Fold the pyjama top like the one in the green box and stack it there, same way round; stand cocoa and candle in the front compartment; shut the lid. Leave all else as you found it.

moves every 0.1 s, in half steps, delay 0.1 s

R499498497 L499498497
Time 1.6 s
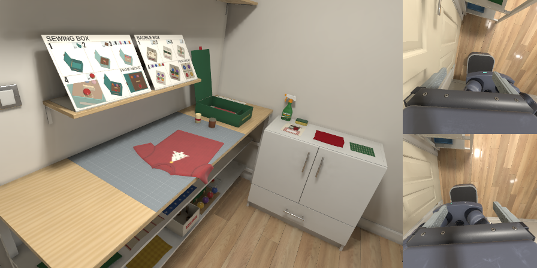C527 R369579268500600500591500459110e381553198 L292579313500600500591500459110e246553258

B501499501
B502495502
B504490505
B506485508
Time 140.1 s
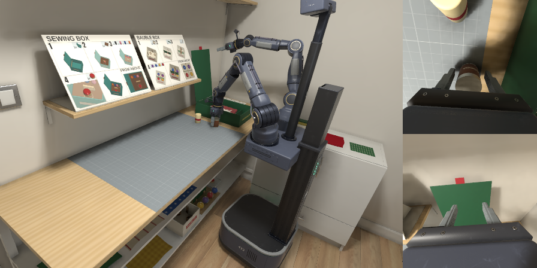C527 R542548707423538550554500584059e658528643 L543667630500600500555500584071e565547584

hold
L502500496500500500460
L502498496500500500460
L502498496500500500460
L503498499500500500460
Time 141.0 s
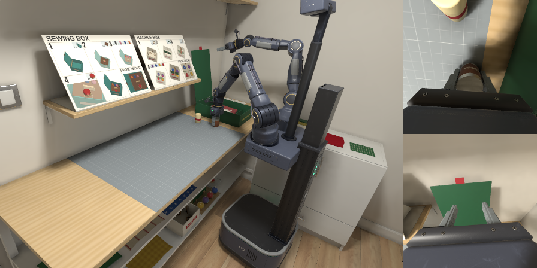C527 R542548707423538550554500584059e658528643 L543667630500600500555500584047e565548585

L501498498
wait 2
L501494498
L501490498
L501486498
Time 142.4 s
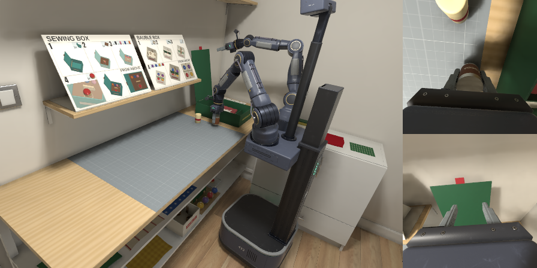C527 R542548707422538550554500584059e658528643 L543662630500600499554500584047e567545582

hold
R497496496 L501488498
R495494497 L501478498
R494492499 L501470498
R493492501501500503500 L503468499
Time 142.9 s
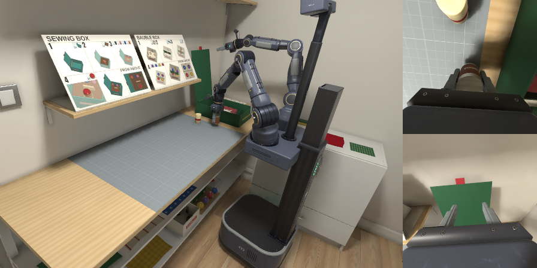C527 R541548707423538551555500584059e657528643 L544660630500600500554500584047e567544581

R489490499 L503464499
R489490499 L505462498501502498500
R487490500502500501500 L507458499
R486490502 L509458500
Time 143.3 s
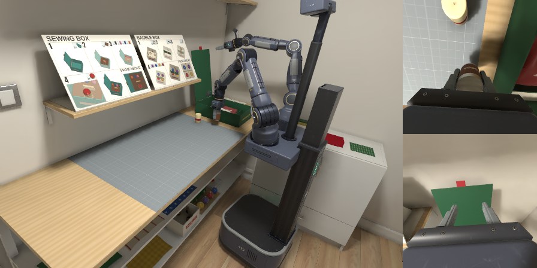C527 R539547708422537551555500584059e656528644 L544653630500600500554500584047e568540578

R486488502501500503500 L513458504502500501500
R486488502501500503500 L521458508
R484490501 L530458511
R484492501502500501500 L538458514
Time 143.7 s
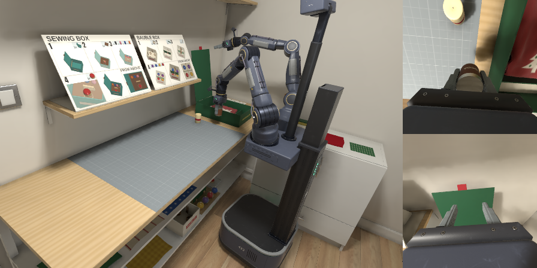C527 R536545709422536551554500584059e653529645 L547644631500600501555499584047e571536574

R486492502 L540466518
R487492500502500501500 L541474520
R489492499 L540486522
R492494498501500503500 L540492522
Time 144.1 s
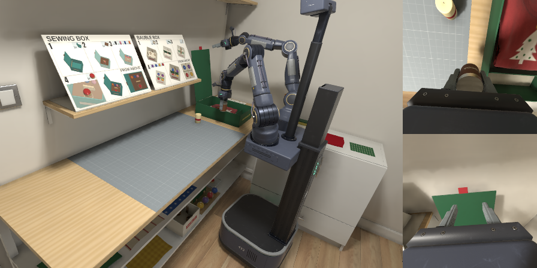C527 R532543709421535551554500584059e649530646 L555637635500600501555499584047e576534573

R493496496 L539496521
R493496496 L540498522
R495494497 L541498525
R495496497 L540498527
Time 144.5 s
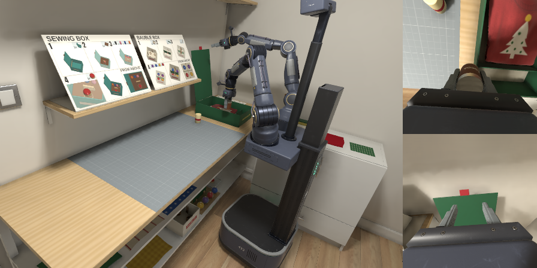C527 R531543710421534551554500584059e648531646 L563636640500600500555499584047e580535576

R495496497 L542498528
R495496497 L542498528
R496494496 L544496528
L543496530
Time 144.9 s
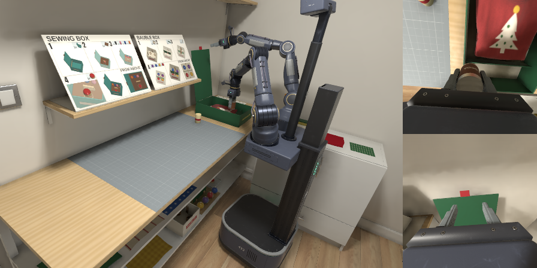C527 R529542710421534551554500584059e646531647 L572636646501600500555499584047e585537580

R497496496 L543498530
R496496496 L543498530
R494498495 L541498529
R496498496 L540498531
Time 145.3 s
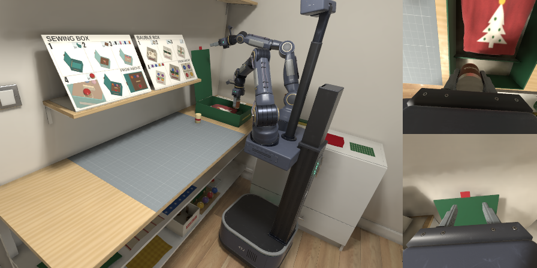C527 R529542710421534551554500584059e646531647 L581636653500600500555499584047e589540584

R497496496 L539498530
R497496496 L540498531
R496498494 L537500529
L535502528
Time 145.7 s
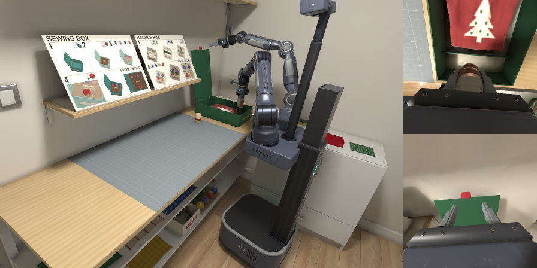C527 R528542710421534551554500584059e645532647 L589636660500600500555499584047e593544589

R498498495 L531504527
R497498496 L528506525
L524508523
R498498495 L522508520
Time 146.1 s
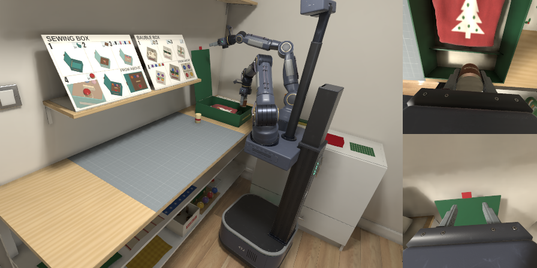C527 R527542709421534551554500584059e644532647 L596637666500600500555500584047e597549593

L517506515
L514504512
hold
hold
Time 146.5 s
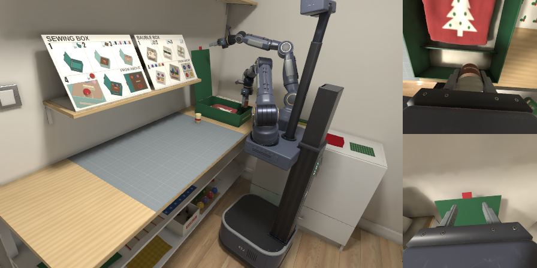C527 R527542709421534551554500584059e644532647 L599639671501600500555499584047e599553597

hold
hold
hold
R498498495
hold
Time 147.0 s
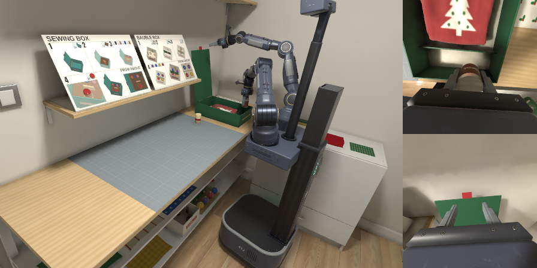C527 R527542709421534551554500584059e644532647 L600639671501600500555499584047e599553597

R498498495
hold
hold
L501508498
L501520498
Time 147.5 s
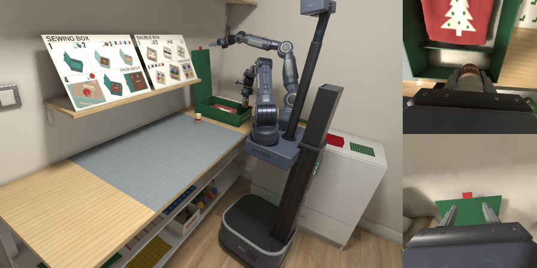C527 R526542709421534551554500584059e644532647 L600639671501600501555499584047e599553597

L502530496
L502534496
L501538498
L501540498
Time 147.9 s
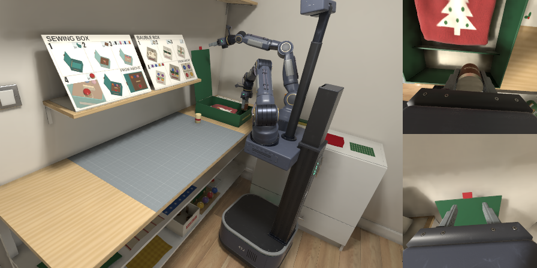C527 R526542709421534551554500584059e644532647 L600646671501600500555499584047e599555598

L503540499
L504540497499500502500
L502538496
L502538496
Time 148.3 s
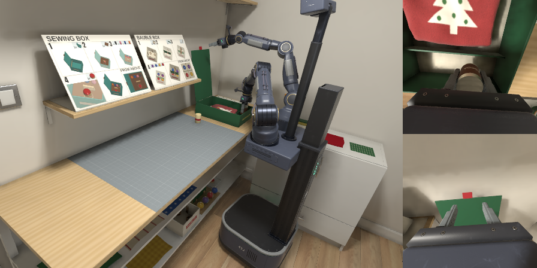C527 R526542709421534551554500584059e644532647 L600655671500600500555500584047e600559601

L501530498
L501524498
L501512498
hold
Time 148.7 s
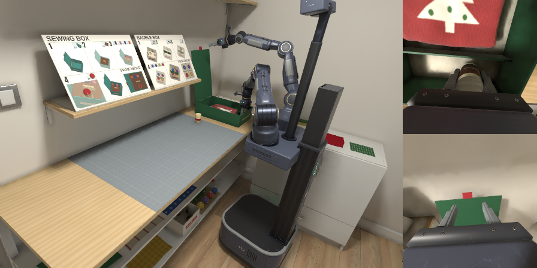C527 R526542709421534551554500584059e644532646 L600661671500600500555500584047e600563603

hold
hold
L499500497
L499504497
L499508497
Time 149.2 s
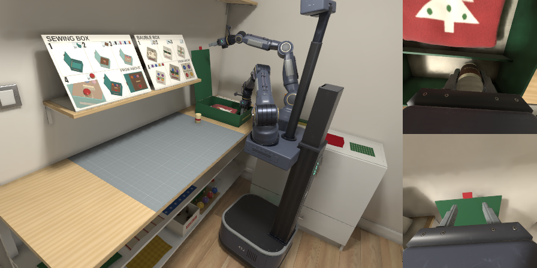C527 R526542709421534551554500584059e644532647 L601662671500600500555500584047e600564603

L499510497
L499510497
L502510496
L502510496500498500500
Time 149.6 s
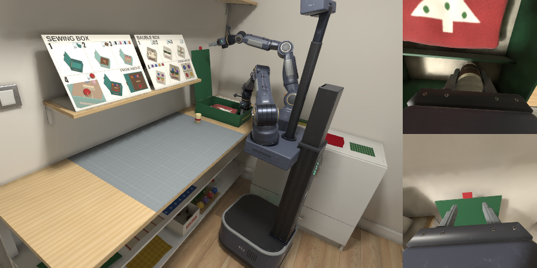C527 R526542709421534551554500584059e644532647 L600664671500600500555500584047e600565604

L499510497
L498510499
L499498497
hold
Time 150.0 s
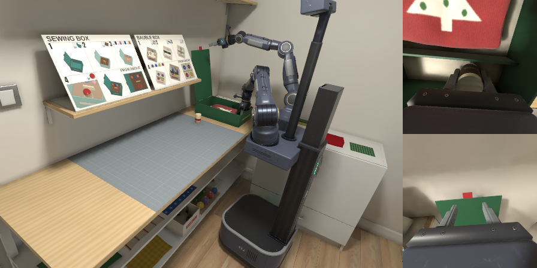C527 R526541709421534551554500584059e644532647 L601666671500600500554500584047e600566604

hold
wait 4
L499498497500502500518
hold
hold
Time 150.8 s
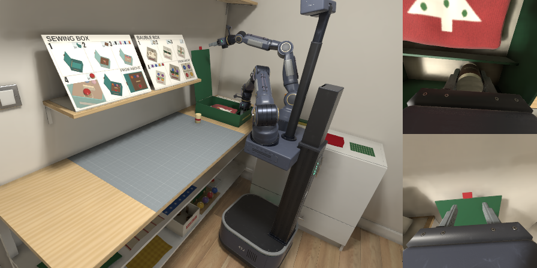C527 R526542709421534551554500584059e644532647 L600666671500600500554500584047e600566604

L501498498503500499500
hold
hold
hold
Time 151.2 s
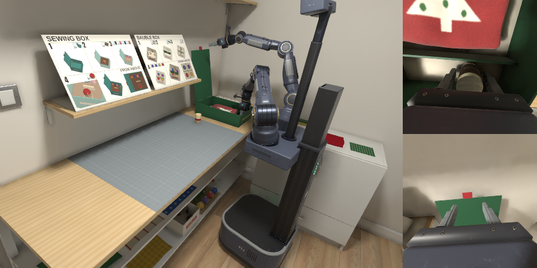C527 R526542709421534551554500584059e644532647 L600666671500600501555499584065e600565604

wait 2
L499486497
L499474497
L501464498
L502462496
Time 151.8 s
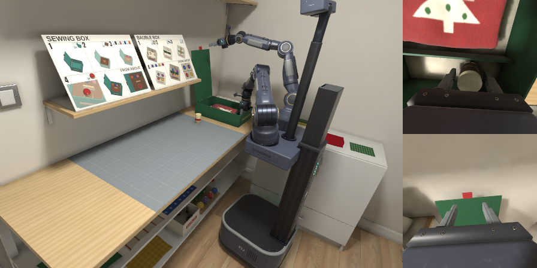C527 R526542709421534551554500584059e644532647 L600662671500600501555499584065e600564603

L499456497497500501500
L497452496
L498444495
L497440492502498501500
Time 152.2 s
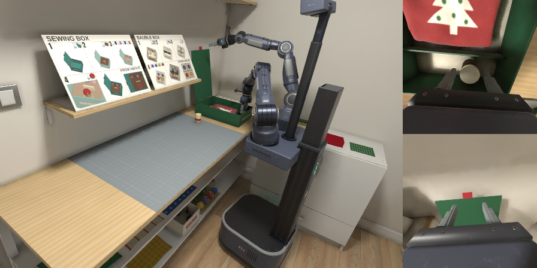C527 R526542709421534551554500584059e644532647 L600653671500600499555501584065e600560601

L487436485503498504500
L476436477503500504503
L467446472503500504500
L461464470503500504500
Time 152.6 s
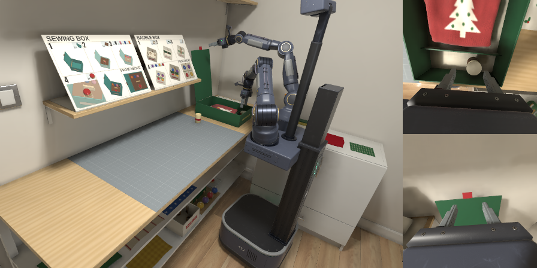C527 R526542709421534551554500584059e644532647 L597640668498600501554500584065e599552596

L459482471502500505500
L455490469502500505500
L451496469502500505500
L446496469503500504500
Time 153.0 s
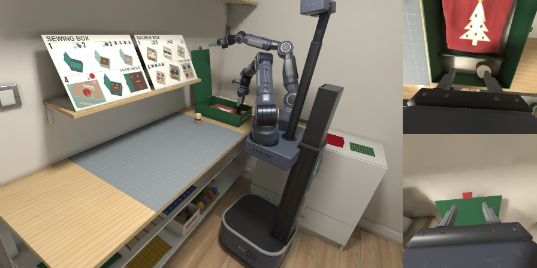C527 R526542709421534551554500584059e644532647 L588637662495600503554500584068e596545590

L444496468503500504500
L441496466504500506500
L438496467
L434496467503500504500
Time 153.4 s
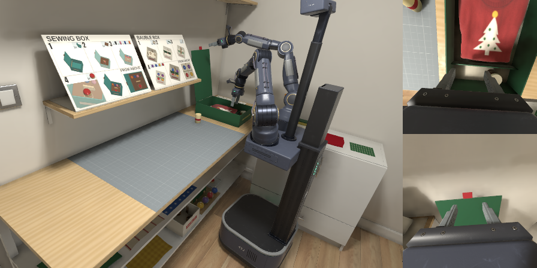C527 R526542709421534551554500584059e644532647 L576637656491599505554500584068e591541585

L433496469504500506500
L433496469504500506500
L435498470503500504500
L433498469503500504500
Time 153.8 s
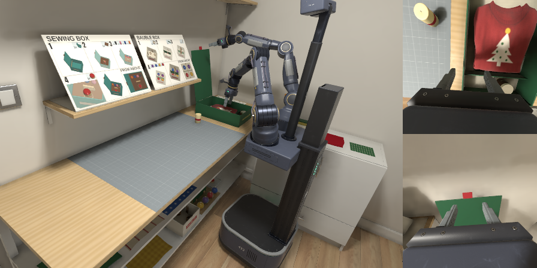C527 R526542709421534551554500584059e644532647 L561636650488599507554500584068e586537581

L434498472504500506500
L437498473504500506503
L436500475
L440500477503500504500
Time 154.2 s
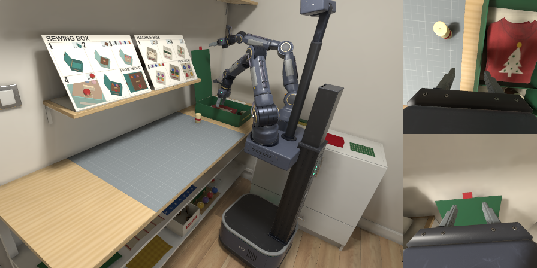C527 R526542709421534551554500584059e644532647 L547636644485598510554500584068e580536577

L439506479
L439512479501500503503
L442516482501500503500
L446520482
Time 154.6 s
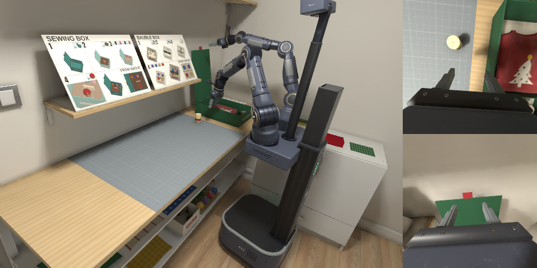C527 R526542709421534551554500584059e644532647 L534638640483598511554500584071e573536575

L450520484501500503500
L453522486
L461520489502500501500
L464518491502500501500
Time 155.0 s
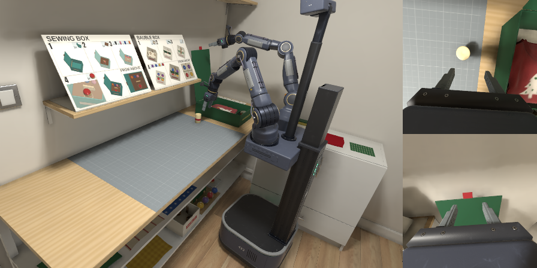C527 R526542709421534551554500584059e644532647 L524643638482598511554501584071e567539576

L470514492
L477510493
L487506496
hold
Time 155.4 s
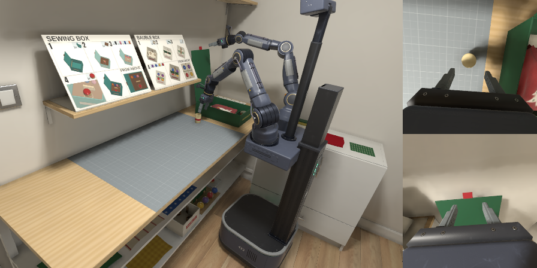C527 R526542709421534551554500584059e644532646 L518646636482598512554500584071e563541576

L501498498
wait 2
L496506500
L492514503502500501497
L488524505
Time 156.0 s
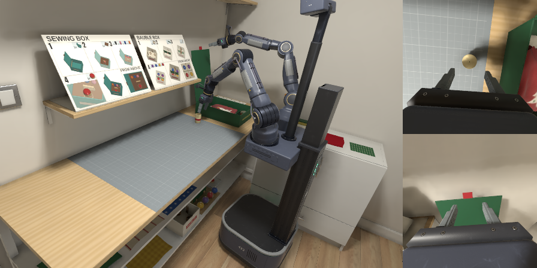C527 R526542709421534551554500584059e644532646 L517646637482598512554500584071e562542577

L486528506
L486530506
L488532507501500503497
L490532506
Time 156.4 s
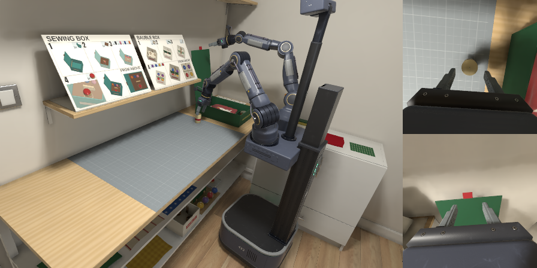C527 R526542709421534551554500584059e644532647 L514652638481597512554500584068e560546580

L491532505
L492532503
L495532502500500500497
L497528501
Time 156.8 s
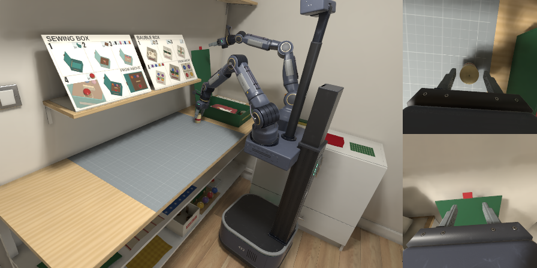C527 R526542709421534551554500584059e644532646 L512659640480597512554500584065e558551583

L497520501
L500512500
hold
hold
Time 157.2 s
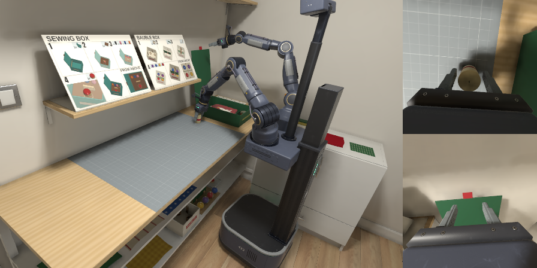C527 R526542709421534551554500584059e644532646 L511664640480597512554501584062e557554585

hold
L501498498501500498469
L501498498501500498460
L499498497501500498460
L502500496500500500460
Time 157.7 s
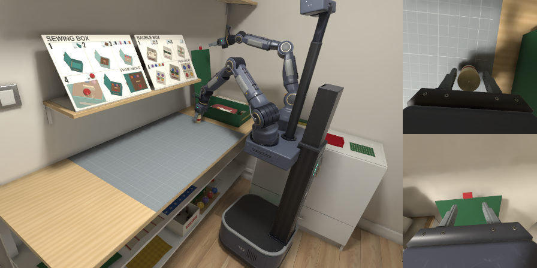C527 R526542709421534551554500584059e644532646 L512664640481597512554500584060e556554585

L501500498500500500460
L501500498500500500490
L501500498500500500490
L501500498500500500490
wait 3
L504492497
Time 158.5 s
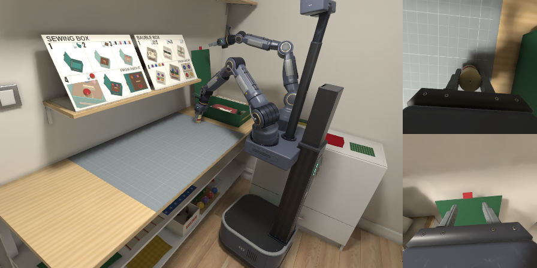C527 R526542709421534551554500584059e644532646 L511664640481597512554500584041e556554585

L504486496
L507478495
L507476495
L509474495
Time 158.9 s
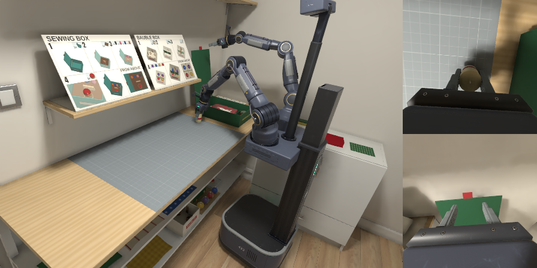C527 R526542709421534551554500584059e644532646 L512662640481597512554500584041e557553584

L512472495
L517468493
L520466492
L524464492
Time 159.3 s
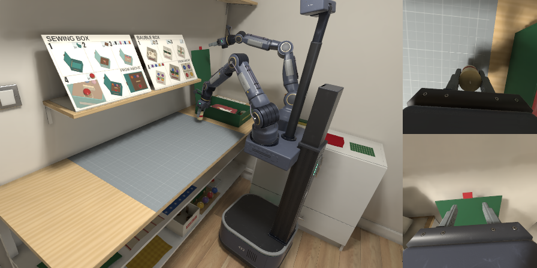C527 R526542709421534551554500584059e644532646 L515657639481597512554500584041e559548582

L527466491
L529464490
L531464491
L533466492
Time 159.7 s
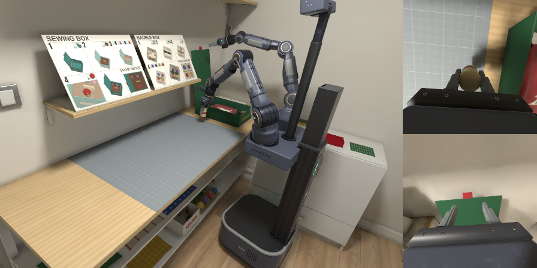C527 R526542709421534551554500584059e644532646 L521649637481597513554500584041e563543578

L533472492
L535474493
L536476495
L537476498
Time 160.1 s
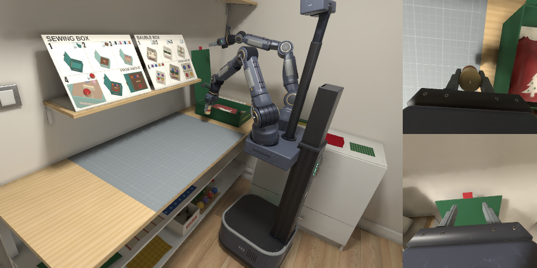C527 R526542709421534551554500584059e644532647 L528643636481597512554500584041e568538575

L538478499
L540478500
L544478502
L545480504
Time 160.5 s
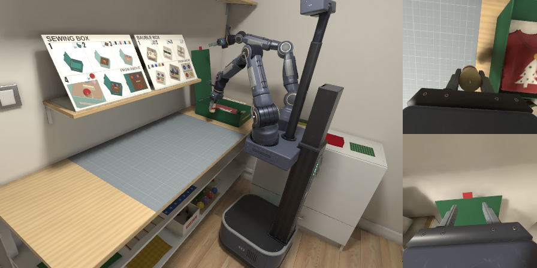C527 R526542709421534551554500584059e644532647 L536638636481597512554500584041e574534573

L544482506
L544484506
L545486509
L543490508
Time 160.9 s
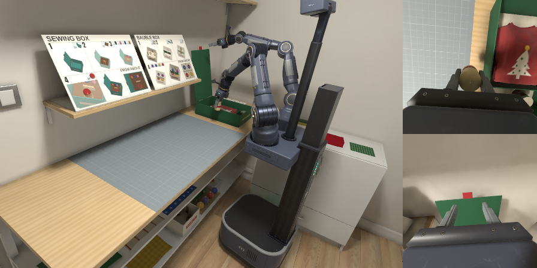C527 R526542709421534551554500584059e644532647 L545635638481597512554500584041e579532571

L543494508
L543496508
L542498510
L541498511
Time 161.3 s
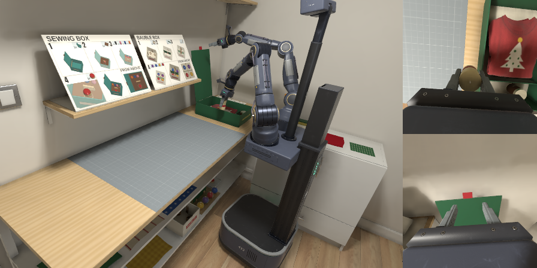C527 R526542709421534551554500584059e644532647 L554634640481597512554500584041e584531572

L543498512
L543498512
L542498514
L542496514
